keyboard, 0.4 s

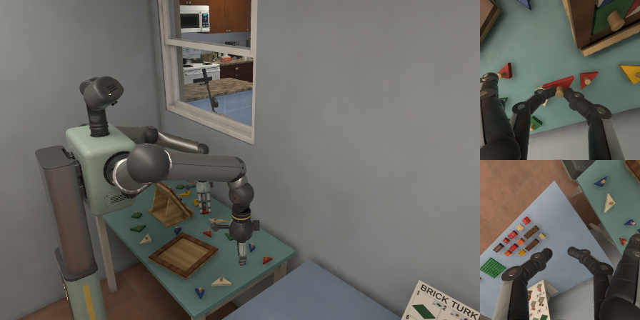R 9 747 908, 0 100 -1, -11 1 99, 24, tips 0 -21 145, 23 103 129, 0 20 147, -23 103 129. L -192 999 1640, 1 100 -8, -19 8 98, 9, tips 0 14 145, 23 -95 135, 0 -13 147, -23 -95 135. Base. Camera 1091, 0 41 91, 100 -1 0

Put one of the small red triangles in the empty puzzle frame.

L> a10 f5 s114 e1 x9
